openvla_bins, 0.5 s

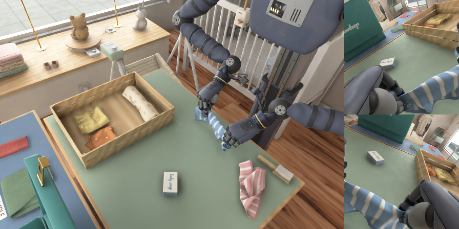R 144 -2 996, -4 86 50, -88 21 -42, 0, tips 4 43 124, 17 51 125, 6 45 63, -10 43 56, -22 41 51. L 207 94 907, -25 54 81, 89 -19 41, 0, tips 13 -37 125, 17 -51 126, 6 -45 63, -10 -43 56, -22 -42 51. Base. Camera 1604, 3 -69 -72

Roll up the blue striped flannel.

120 126 117 126 116 124 0 128 128 128 128 128 128 128 128 128 128 128 128 128 128 128 129 125 118 128 106 111 0 128 128 128 128 128 128 128 128 128 128 128 128 128 128 128 128 128 128
